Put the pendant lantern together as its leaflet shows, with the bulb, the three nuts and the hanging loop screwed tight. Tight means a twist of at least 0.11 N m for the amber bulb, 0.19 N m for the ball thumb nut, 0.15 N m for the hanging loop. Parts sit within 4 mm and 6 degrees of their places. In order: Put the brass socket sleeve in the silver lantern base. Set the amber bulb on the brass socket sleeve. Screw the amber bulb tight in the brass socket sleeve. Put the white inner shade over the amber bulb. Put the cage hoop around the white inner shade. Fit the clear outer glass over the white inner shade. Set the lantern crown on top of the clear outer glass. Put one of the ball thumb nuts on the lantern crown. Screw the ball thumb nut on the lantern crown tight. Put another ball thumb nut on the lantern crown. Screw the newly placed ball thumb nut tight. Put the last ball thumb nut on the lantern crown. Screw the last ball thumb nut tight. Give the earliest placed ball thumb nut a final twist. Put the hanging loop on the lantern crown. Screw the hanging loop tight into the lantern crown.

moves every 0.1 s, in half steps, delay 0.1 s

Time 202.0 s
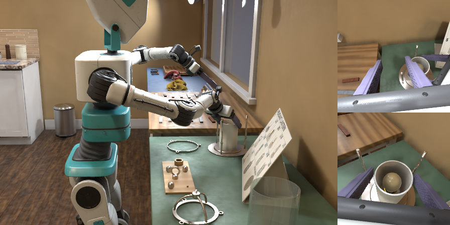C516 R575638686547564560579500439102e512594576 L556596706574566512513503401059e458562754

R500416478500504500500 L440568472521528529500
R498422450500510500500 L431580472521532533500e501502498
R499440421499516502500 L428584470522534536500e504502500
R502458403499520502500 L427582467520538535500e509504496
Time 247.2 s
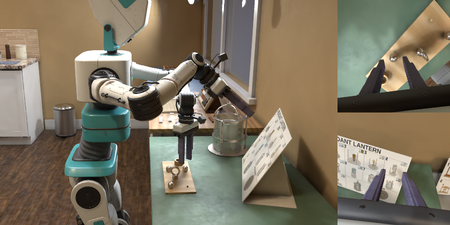C516 R572589561577564502502500400042e483565497 L517659611500600501442500418046e506583684

hold
hold
L500498502
R500500500
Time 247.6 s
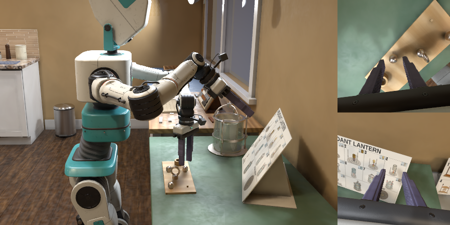C516 R572589561577564502502500400042e484565497 L517659611500600501442500419046e505583684

L500506502
L500516502498500498500
L500526504
L500532502
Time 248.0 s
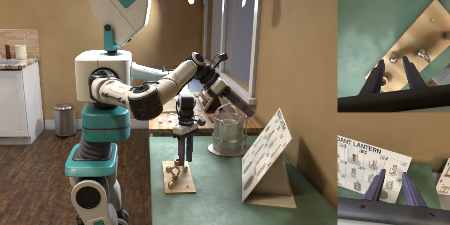C516 R572589561577564502502500400042e483565497 L517661611500600500442500419046e505584685

L500532500
L500526500
L500516500
L500506500
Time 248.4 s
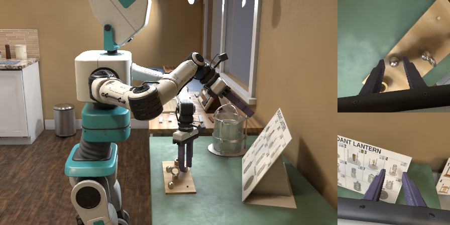C516 R572589561577564502502500400042e483565497 L517667612500600500442500418046e504587685

hold
L500500500500500500460
L500500500500500500460
L500500500500500500460
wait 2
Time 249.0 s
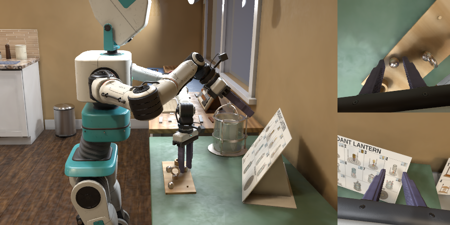C516 R572589561577564502502500400042e483565497 L517668612500600500442500419046e504588685

L500500500500500500471
hold
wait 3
L500482500
L504460504500496500500
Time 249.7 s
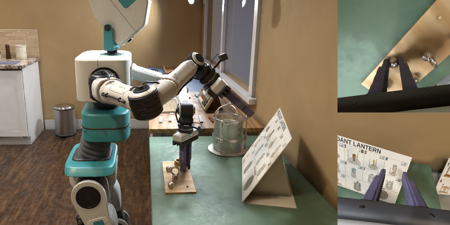C516 R572589561577564502502500400042e483565497 L517668612500600500442500419024e504588685

R500500500 L519444522500472500500
L537438542500446500500
L551436555500430500500
L557438562500420500500
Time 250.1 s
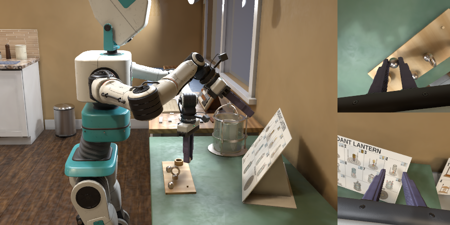C516 R572589561577564502502500400042e483565497 L521657616501600500461500408024e505582690

L560440566500416502500
L560440568500414500500
L560440568502414500500
L560440566502416500500
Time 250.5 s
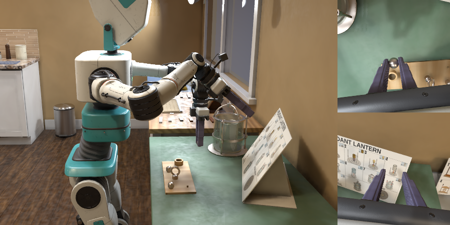C516 R572589561577564502502500400042e483565497 L534643631501600499524499403024e504576700

L560440566502416500500
L560440566500414500500
L562440567500414500500
L560442566500416500500
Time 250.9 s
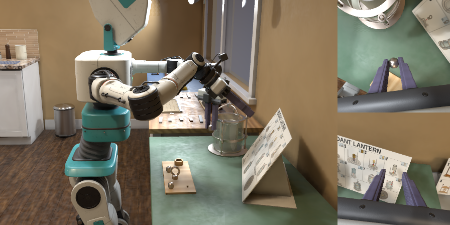C516 R572589561577564502502500400042e483565497 L548630646500600500579500438024e503570706

L557446562502420500500
L551456557502428498500
L532488537502454498500
L514516516502480500500
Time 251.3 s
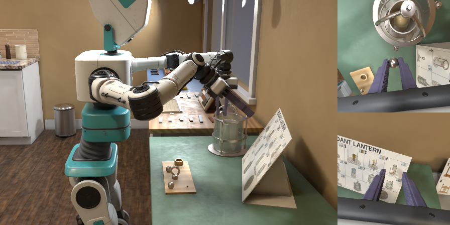C516 R572589561577564502502500400042e483565497 L560618659500600500600500495024e503563706

L504518504
hold
L500502500500500498500
hold
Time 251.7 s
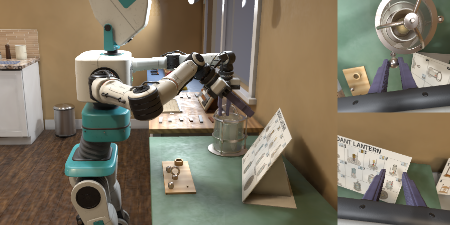C516 R572589561577564502502500400042e483565497 L562620661500600501600500504024e503564706

L500500500
hold
hold
L498500502
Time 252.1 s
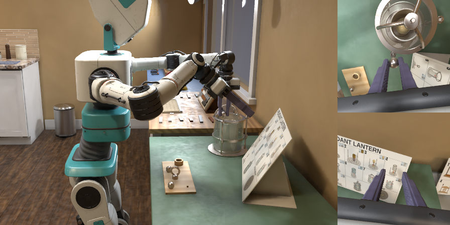C516 R572589561577564502502500400042e483565497 L562621661500600501600500504024e503564706

L498504504
L501506508
L501508510498500502500
L499508510
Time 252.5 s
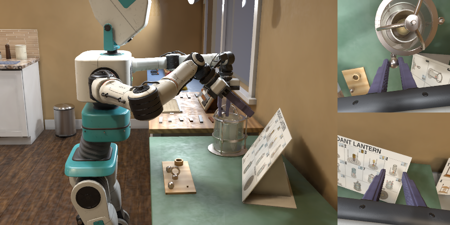C516 R572589561577564502502500400042e483565497 L562622663500600501600500504024e503565707

L499506508
L500508504
L500510500
L500512500
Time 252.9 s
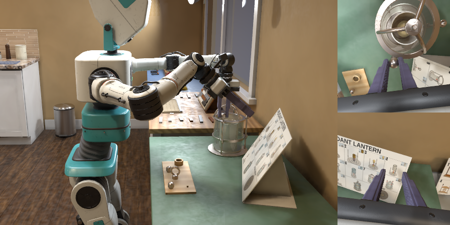C516 R572589561577564502502500400042e483565497 L562624664499600500600501504024e503566708

L500510500
L500508500
hold
hold
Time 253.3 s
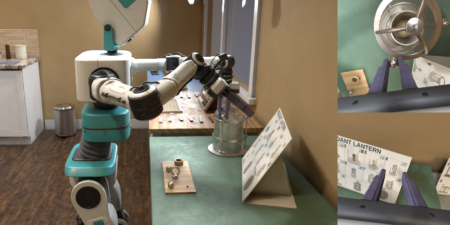C516 R572589561577564502502500400042e483565497 L562626664500600500600500504024e502567708

L500500500500522500500
L500502500500548500500
L500502500500574500500
L500502500500594500500
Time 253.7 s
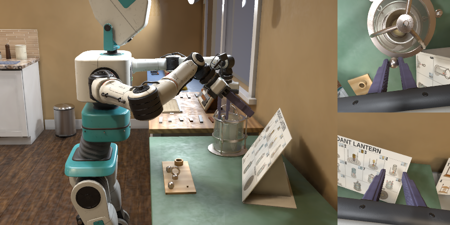C516 R572589561577564502502500400042e483565497 L562626664500600500598500479024e502567708

L500502500500602500500
L500502500500604500500
L500502500500606500500
L500502500500606500500
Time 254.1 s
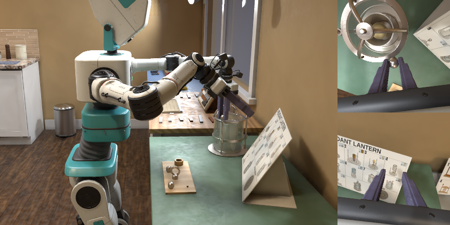C516 R572589561577564502502500400042e483565497 L562626664500600500554500416024e502566708

L500502500500604500500
L500502500500604500500
L500502500500604500500
L500502500500604500500
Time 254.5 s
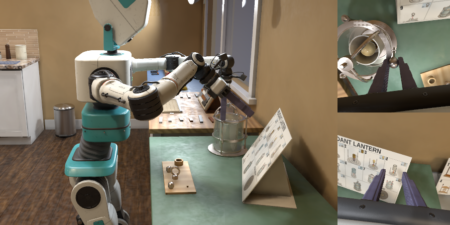C516 R572589561577564502502500400042e483565497 L562626664500600500477500403024e502566709

L500502500500604500500
L500502500500604500500
L500502498500604500500
L500502498500606500500
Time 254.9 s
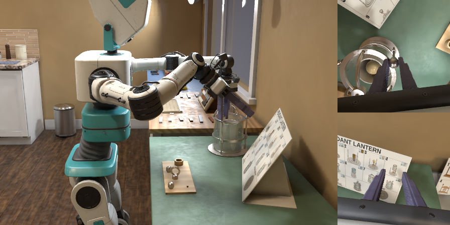C516 R572589561577564502502500400042e483565497 L562626664501600500414501449024e502566709

L500502498500606500500
L500502498500604500500
L500502498500604500500
L500502498500604500500
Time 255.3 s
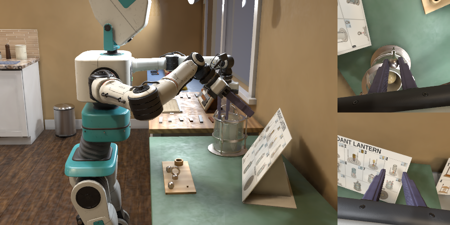C516 R572589561577564502502500400042e483565497 L562626664501600500404501527024e502566709

L500502498500604500500
L500502498500604500500
L500502498500606500500
L500502498500606500500
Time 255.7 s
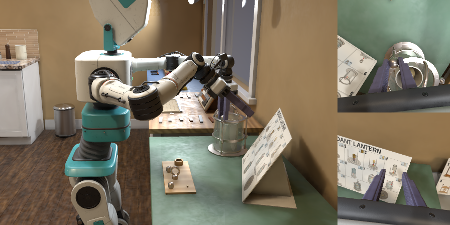C516 R572589561577564502502500400042e483565497 L562626664500600500452500588024e502565709

L498502498500604500500
L498502498500600500510
L498502498500582500500
L498502498500558500500
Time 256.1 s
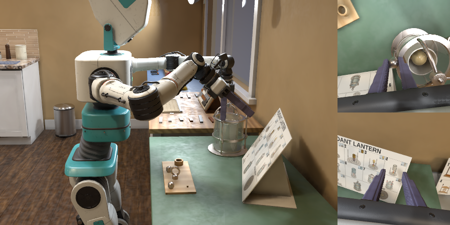C516 R572589561577564502502500400042e483565497 L562626664500600500527500596024e502565709

L498502500500532500500
hold
hold
hold
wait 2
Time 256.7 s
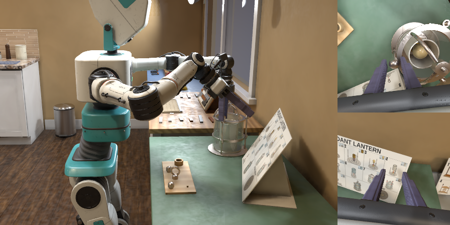C516 R572589561577564502502500400042e483565497 L562626664500600500546500589034e502565709

hold
hold
L502500500
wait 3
L500500500500478500500
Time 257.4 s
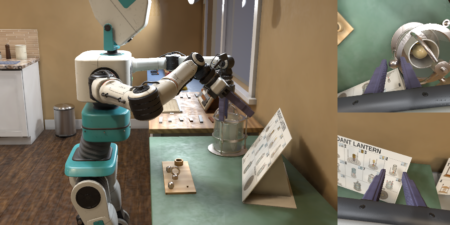C516 R572589561577564502502500400042e483565497 L562626664500600500546500589034e502565709

L500500500500452500500
L500500500500424500500
L500500500500404500500
L500500500500396500500
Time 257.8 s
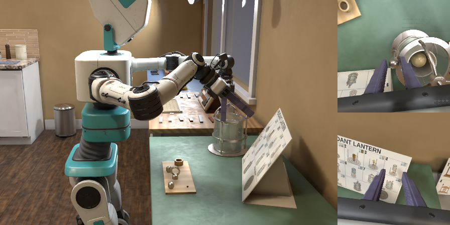C516 R572589561577564502502500400042e483565497 L562626664500600500503500600034e502565709

L500500500500394500500
L500500500498394500500
L500500500498394500500
L500500500500394500500
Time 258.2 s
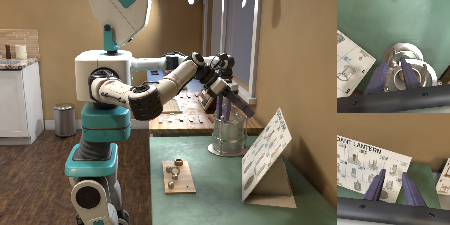C516 R572589561577564502502500400042e483565497 L562626664500600500429501571034e502566709

L500500500500394500500
L500500500500394500500
L500500502500394500500
L500500500500394500500
